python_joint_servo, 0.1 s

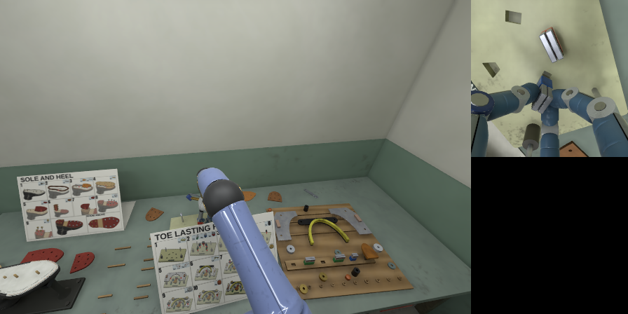R joints -24 57 -15 70 17 56 59, 617 163 72, -2 2 -100, 60 -80 -3, 6, tips 0 -20 146, 5 4 145, -6 4 145. Torso joints 585. Base. Camera 28 137 808, 82 -14 -56, -16 -99 0
arm.servo_j([-0.416, 0.993, -0.256, 1.216, 0.288, 0.980, 1.038])
arm.gripper.move(0.006)
arm.move_thumb(0.000, -0.020, 0.146)
arm.move_index(0.005, 0.004, 0.145)
arm.move_middle(-0.006, 0.004, 0.145)
torso.move(0.585)
base.move(0.000, 0.000, 0.000)

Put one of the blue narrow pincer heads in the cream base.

arm.servo_j([-0.422, 0.990, -0.261, 1.226, 0.285, 0.967, 1.040])
arm.gripper.move(0.004)
arm.move_thumb(0.000, -0.005, 0.138)
arm.move_index(-0.011, -0.006, 0.133)
arm.move_middle(0.011, -0.006, 0.133)
